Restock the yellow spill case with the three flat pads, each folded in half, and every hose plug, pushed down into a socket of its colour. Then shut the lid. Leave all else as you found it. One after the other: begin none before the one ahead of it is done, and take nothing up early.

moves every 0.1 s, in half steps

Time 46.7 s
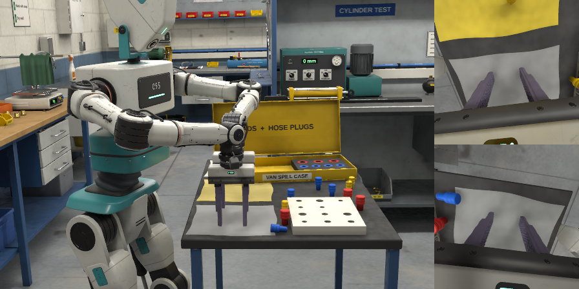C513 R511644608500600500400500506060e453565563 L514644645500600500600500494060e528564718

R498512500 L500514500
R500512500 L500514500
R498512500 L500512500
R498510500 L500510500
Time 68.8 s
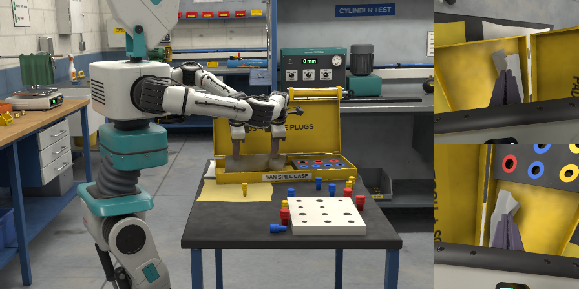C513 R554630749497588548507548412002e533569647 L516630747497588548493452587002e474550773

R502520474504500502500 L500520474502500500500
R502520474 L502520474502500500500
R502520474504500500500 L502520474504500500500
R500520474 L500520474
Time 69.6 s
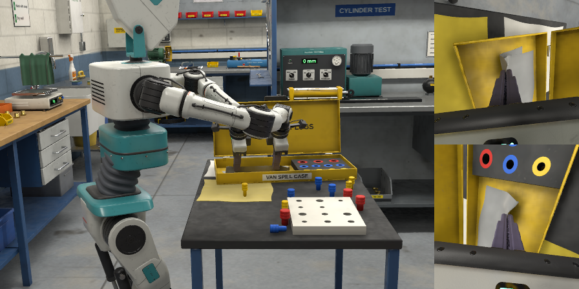C513 R554639738496586551507551414002e532574634 L517638736496586551493449586002e478556760

R500514478 L502514476502500500500
R500512478 L500514478
R501510486 L499508486
L500502496
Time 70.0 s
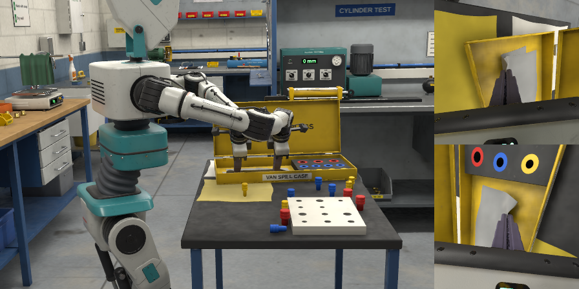C513 R555641734496586551507551415002e532575630 L517640732496586552493448585002e479558755

hold
hold
hold
R500500500502500500500
hold
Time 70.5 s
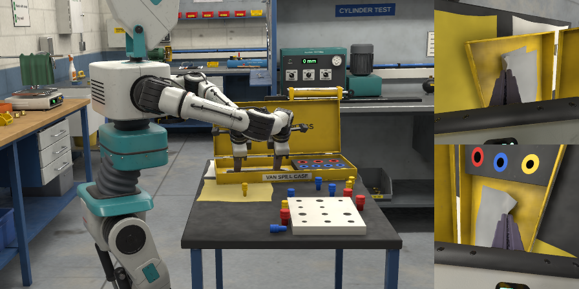C513 R555641735496586551507552415002e532575629 L517640732496586551493448585002e479558755

R500500496500500500500 L500500496
R501502490498500500500 L501502490498500500500
R501502486 L499504486
R501502484496500500500 L501504484498500500500
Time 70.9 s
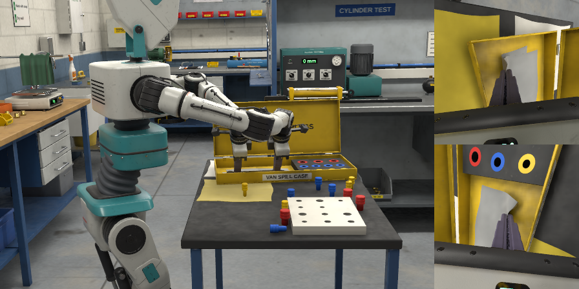C513 R555641733496586551507551414002e532575628 L517641730496586551493449586002e479558754

R501504484 L501502484496500500500
R501504484496500500500 L501502486
L499502490498500500500
R500500496
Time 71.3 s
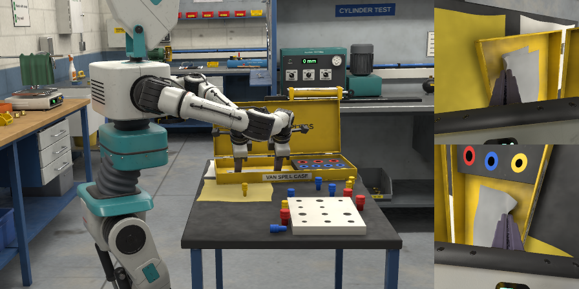C513 R555642730496587549507549413002e532575627 L518641727496587549493451587002e479559753

hold
hold
R500500502500500500526 L500500500500500500526
hold
hold
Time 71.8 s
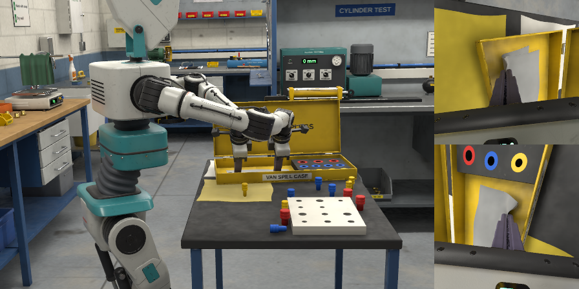C513 R555642730496587548507549413002e532575627 L518641727496587548493451587002e479559753

hold
hold
hold
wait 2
R500498498 L500498500
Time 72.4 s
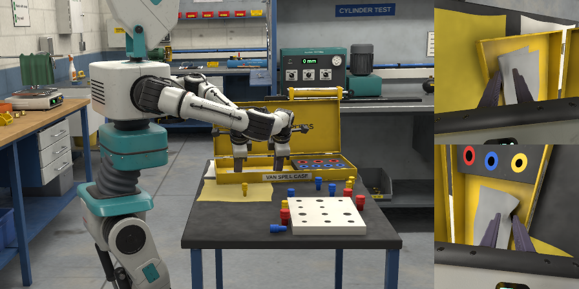C513 R555642730496587549507549413028e532575627 L517641727496587549493451587028e479559753

R500492496 L500492498498500500500
R501482494498500500500 L500482496
R500476496496500500500 L501476494496500500500
R501476494494500499500 L500476496494500499500
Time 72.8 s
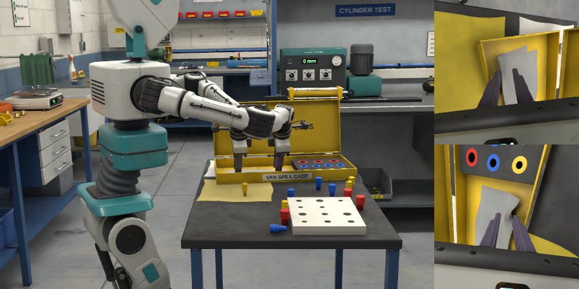C513 R555638728497588547507547412028e532573626 L518637726497589546493454588028e479557754

R501476494494500499500 L500476496
R499476494496500500500 L501476494496500500500
R501470494494500499500 L501470492494500499500
R501462494490500499500 L501462494490500499500
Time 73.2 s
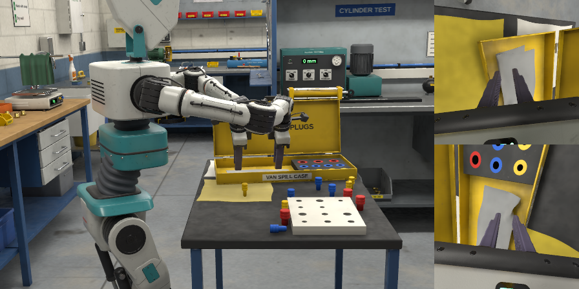C513 R555631727497590543507543410028e533569627 L518631724497591542493458590028e479554756

R500458496488500499500 L500460496488500499500
R500460496488500499500 L500460496490500499500e494470522
R501460494488500499500 L501458494490500501500e494472518
R501458494488500501500 L501458494488500501500
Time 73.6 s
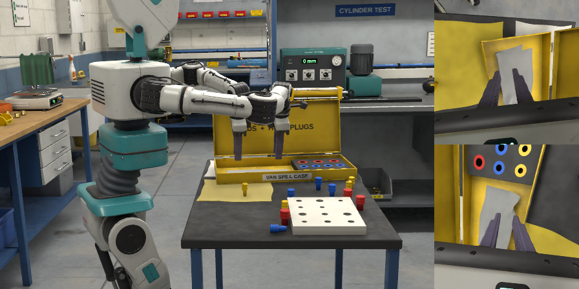C513 R555622726498594534508534406028e534563631 L518622723498594534493466594028e478548761

R500458496490500501500 L500458496488500499500
R501458494490500499500 L500460496490500499500
R501472494492500499500 L500472496494500501500
R500488498496500500500 L500488498
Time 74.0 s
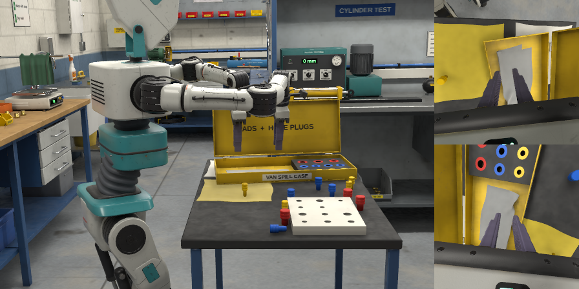C513 R555615725498596528507528404028e535558634 L518614723498596528493472596028e476545765

R500500500
hold
L500502500498500500478
L498510506496500500500
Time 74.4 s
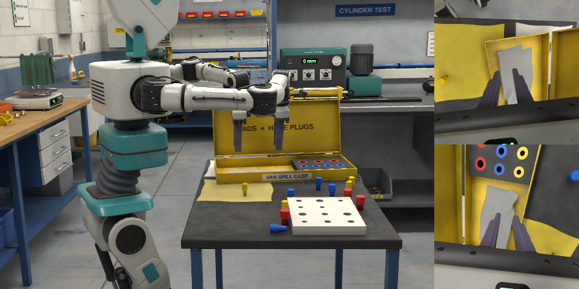C513 R555615725498596528507528404028e535558635 L518614722498596528493472596028e476545765

L495524516492500499500
L492536523488500499500
L492542527484500499500
L491546529484500499500
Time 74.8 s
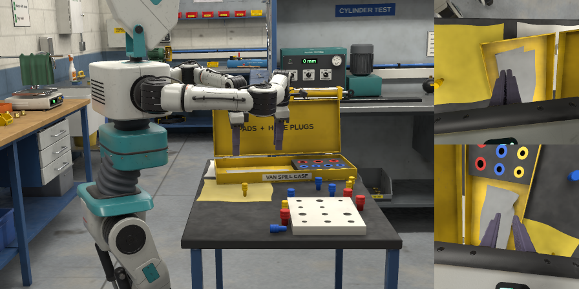C513 R555615725498596528507528404028e535558635 L516623728499598518493482598002e473550775

L489548531482500498500
L489548531482502498500e467528559
L491546529484502499500e468526551
L492540527486500499500e473526540
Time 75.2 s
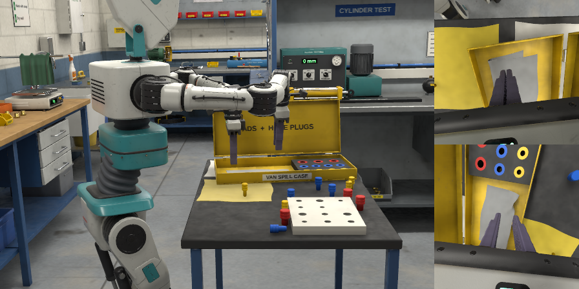C513 R555615725498596528507528404028e535558635 L514633735500600505494495600002e467556787

L492536523488500501500
L497528514492500499500
L498522504
L498522500
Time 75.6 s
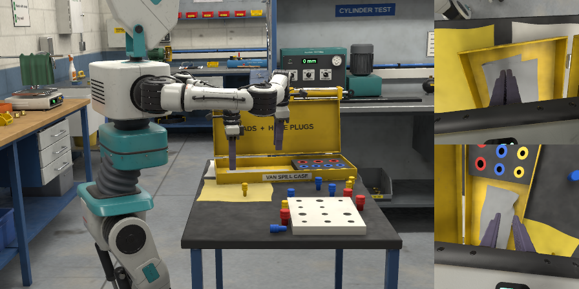C513 R555615725498596528507528404028e535558635 L513639737500600500493500600002e463561792

L500526500
L502526500
L500522500
L500514500
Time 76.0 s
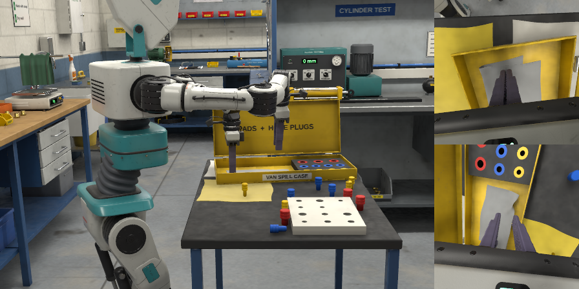C513 R555615725498596528507528404028e535558635 L513644737500600500493500600002e463564791

hold
hold
L500504500
L500506500
L500506500
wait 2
L500506496
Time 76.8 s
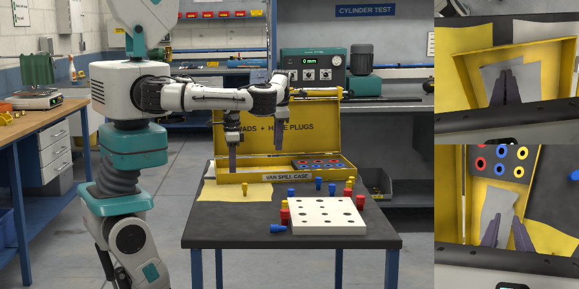C513 R555615725498596528507528404028e535558635 L513645737500600500493500600002e463564791

L499506492
L497504486
L497504484
L498504482
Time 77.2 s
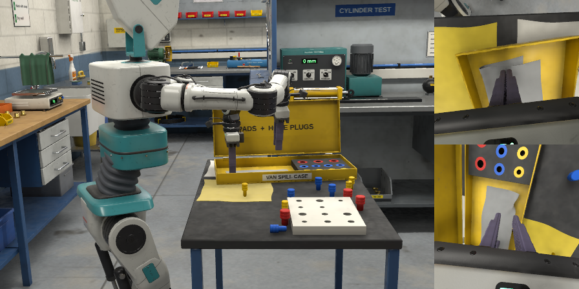C513 R555615725498596528507528404028e535558635 L513645734500600501493499600002e464565790

L496504480
L496504480
L498504482
L497504486
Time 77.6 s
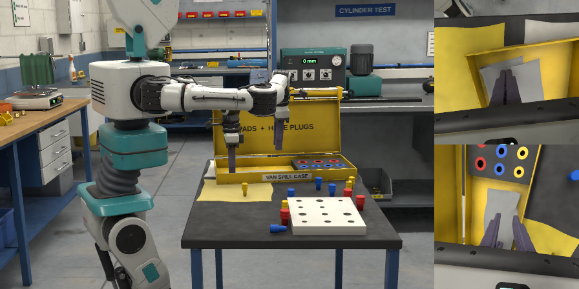C513 R555615725498596528507528404028e535558635 L512645731500600501493499600002e465565788

L497504488
L497504492
hold
hold
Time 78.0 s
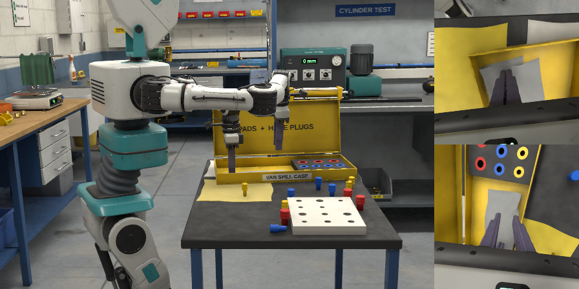C513 R555615725498596528507528404028e535558635 L512645730501600501493499600002e466565787

R498502506496498500527 L498484498498500502540
R493506513494498499500 L498464498498500502540e502476504
R488506519492496499500 L500456502500500500540
R489506517490496497500 L500454500500500500540
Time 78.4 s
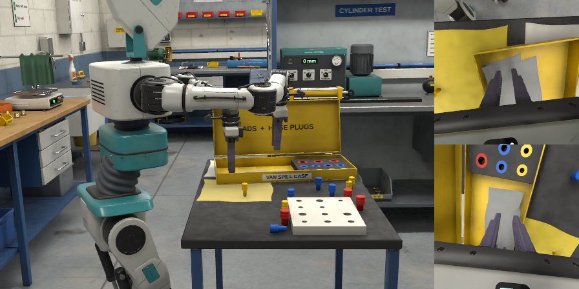C513 R553616728498597523510523403038e535558639 L512637730500600500494500600034e466561788

R488508521488496497500 L500454498500500500532
R488510523488496499500 L498458500
R486510525488496499500 L494466503500496500500
R486510525488496497500 L485474507500494500500
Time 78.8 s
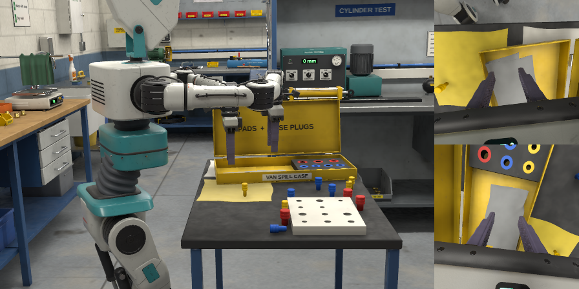C513 R550618733498599514513514402055e534556650 L511629730500600500492500600055e465557789

R486508525486494497500 L483478509500492500500
R486508523488494499500 L481478508500492500500
R486508521488496499500 L481480506500492502500
R488508521490496497500 L483480507500492502500
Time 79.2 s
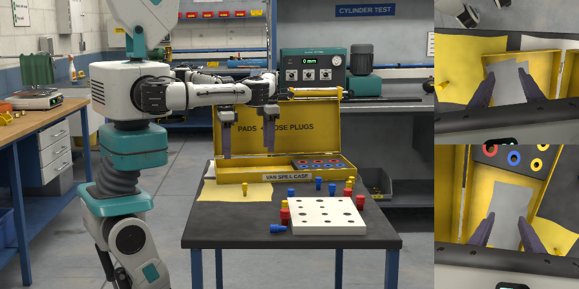C513 R547620738499600504517504402055e532555661 L507624731500600500485500599055e463555792

R489506517492496497500 L483478507500492500500
R491506513494498499500 L483480507500494500500
R495502508496500500500 L490488503
L496496502500498502500
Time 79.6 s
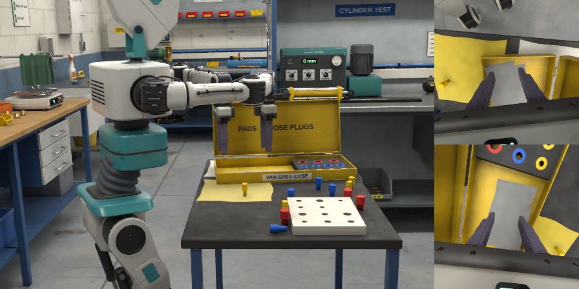C513 R546620741500600500518500402055e529555667 L504620733500600500482500598055e461553794

hold
hold
B499500499
B494500490
R500500500 B485500473
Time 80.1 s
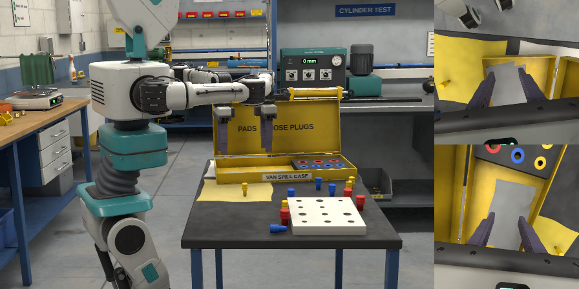C513 R546621739500600500517500401055e528555666 L504621732499600500482500598055e462553793

L500500496 B475501456
R499498494 B469502445
B467502441
R500500500 L500500500 B469501445
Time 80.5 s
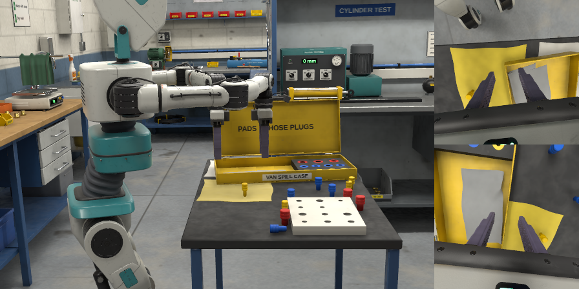C513 R541620713500600500501500400055e512555643 L499621712499600500498500600055e467553780

B474501455
B483501471
R502502504 L502500504 B494501489
R501502506
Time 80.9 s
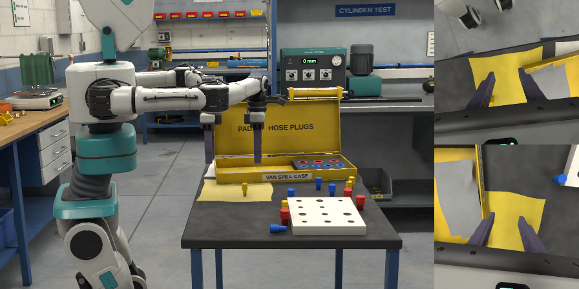C513 R535620698500600501492501400055e500555631 L493620701500600500508500600055e468553772

L502502504
hold
hold
hold
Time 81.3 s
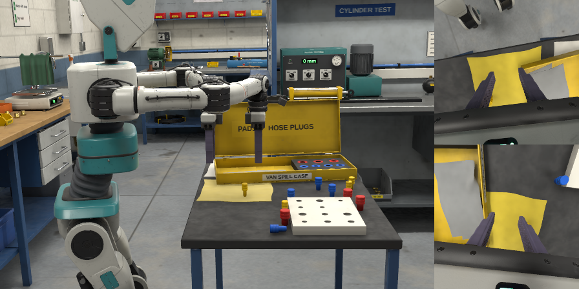C513 R536620699500600500492500400055e501555632 L494620702500600500507500600055e468553773

hold
R500514500 L500514500
R500528500 L500528500
R500540498 L500538498
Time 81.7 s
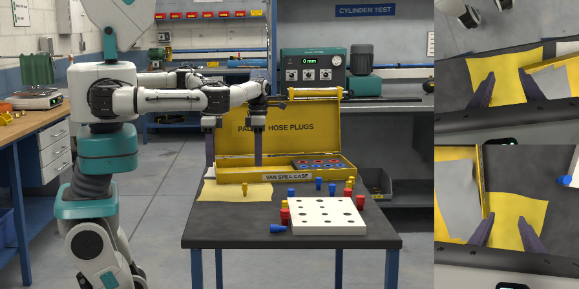C513 R536623699500600500492500400055e501556632 L494624702499600500507500600055e468555772

R502544498 L500542498
R500548498 L500548498
R500550500 L502550500
R500548500 L500550500
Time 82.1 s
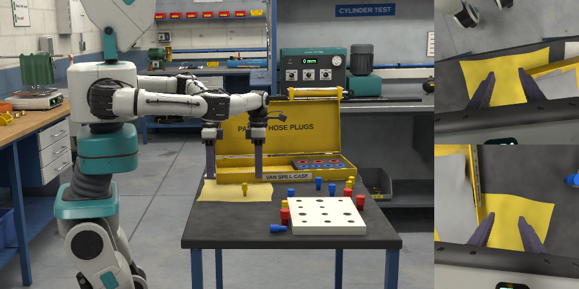C513 R536635698500600500492500400055e501562632 L494635702499600500507500600055e468560772

R500546500 L500546500
R500540498 L500538498
R502532498 L500532498
R502522500 L500522500
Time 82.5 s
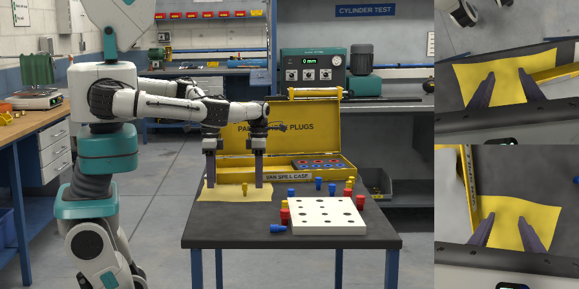C513 R536643698500600500492500400055e500566633 L494644701499600500507500600055e468565771

R500514502 L500514500
R500512500 L500512500
R500514500 L500514500e500500500
R500514500 L500514500
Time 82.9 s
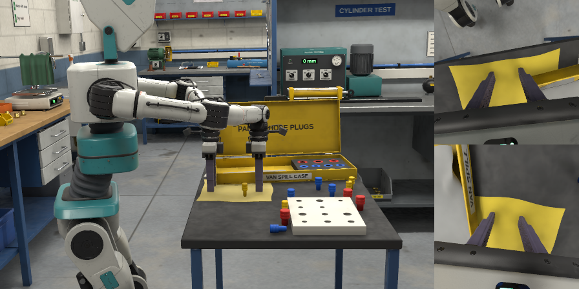C513 R536646698500600500492500400055e499568634 L494646701499600500507500600055e468566771

R500510500 L500510500
R500508500 L500508500
hold
L500508500500500500500
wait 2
R498508496 L500508496
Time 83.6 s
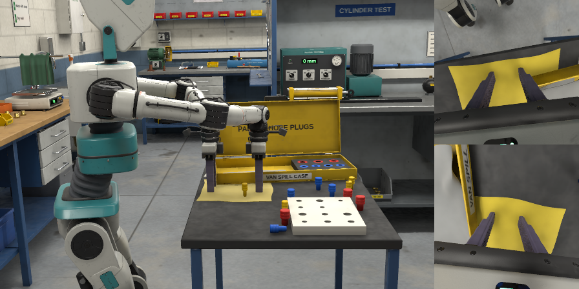C513 R536647698500600500492500400055e499568634 L494647701500600500507500600055e468566771

R499508492 L501508492
R499508488 L501508488
R499508484 L499508484
R500508480 L500508480
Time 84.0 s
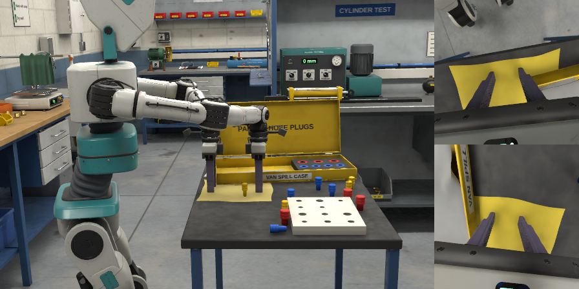C513 R536647697500600500492501400054e500568632 L494647700500600500507500600055e468566769

R500508478 L498508478
R500508478 L498508478
R500508478 L498508478
R502508478 L498508480
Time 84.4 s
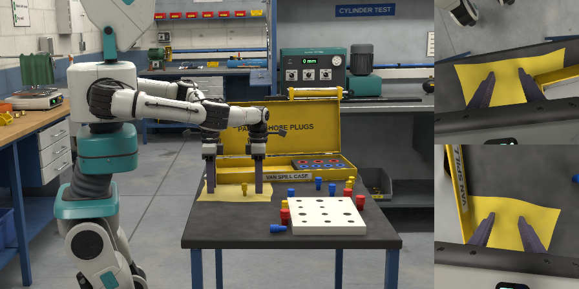C513 R536647694500600501492501400054e500568629 L494647697500600501507499600054e469567767

R502508480 L498508480
R500508482 L498508480
R500508482 L497508484
R501508486
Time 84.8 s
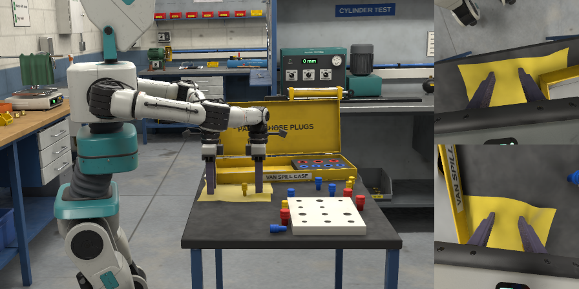C513 R536647692500600501492501400054e500568626 L494647695500600501507499600054e470567765

hold
L499508492
hold
R501508492498500500497 L499508494498500500497
R500508496 L498508496
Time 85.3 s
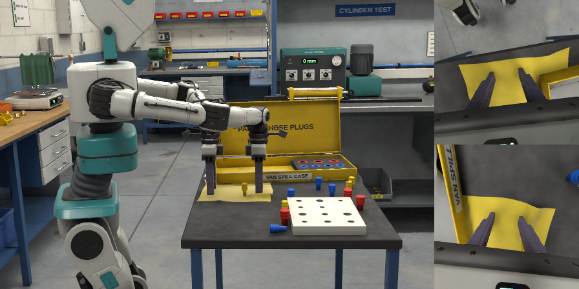C513 R536647691500600500492500400054e500568626 L494647695500600500507500600055e470567765

R502508498 L498508500
R502508500500500502508 L498508502500500500508
R502508504500500500497 L498508504
R501508506 L499508508500500502497
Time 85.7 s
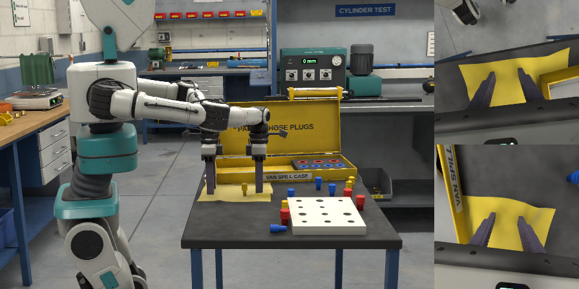C513 R536647692500600500492500400052e500568627 L494647695501600500507500600052e470567765

R501508508500500500500 L499508510
R501508510 L499508512
R501508512500500500497 L499508514500500500508
R501508512 L499508514500500500497
